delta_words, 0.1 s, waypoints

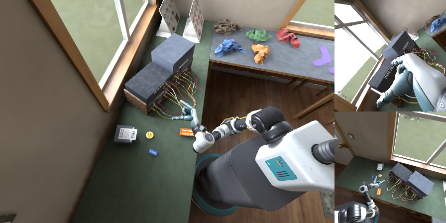R 86 748 420, -89 13 43, 42 -10 90, 71, tips 15 -12 123, 15 105 124, 6 44 74, -9 40 66, -21 39 59. Base. Camera 1054, 3 88 48, 100 -3 0

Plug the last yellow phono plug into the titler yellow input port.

done
